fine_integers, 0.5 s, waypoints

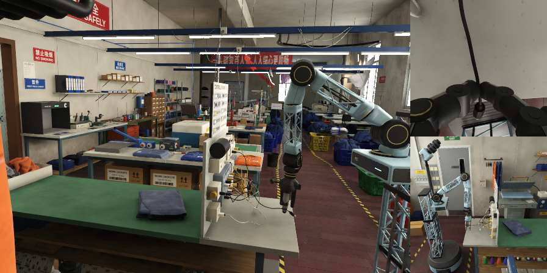R 490 -139 75, 8 3 -100, -33 -94 -5, 0, tips 0 -10 176, 30 95 176, 0 8 179, -30 94 176. Base. Camera 875 1412 702, 4 -99 -15, -100 -5 3
49049,-13882,7454,-30529,5289,-1160,0,0,-969,17606,3034,9464,17612,0,813,17871,-3034,9446,17604,0,0,0

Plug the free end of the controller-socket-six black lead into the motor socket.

48784,-14651,6236,-31164,4653,-2528,0,0,716,16789,3034,9446,17619,0,-1885,16464,-3034,9467,17613,0,0,-1
